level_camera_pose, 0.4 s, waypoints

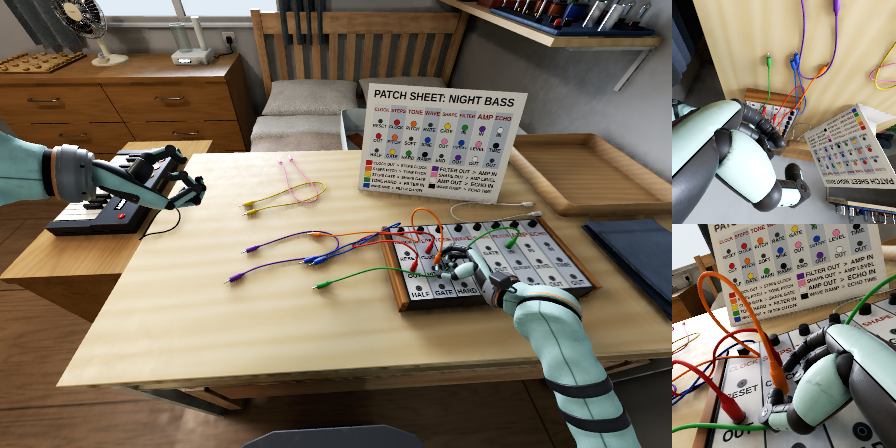R 219 451 301, -79 49 35, 43 5 90, 11, tips 14 22 90, 14 56 92, 5 36 62. L -212 225 319, 59 -2 81, -51 -78 35, 12, tips 15 -22 90, 14 -57 92, 6 -37 62. Base. Head -3 38. Camera 1318, 1 74 67, 100 -1 0
R555613325421549535543505590011t500500500i500500500m500500500 L447556330559498581449422535012t500500500i500500500m500500500 B500500500 E500500

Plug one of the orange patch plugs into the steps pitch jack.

R554612325421549535543505590012m500501500 Lt501500500i500499500
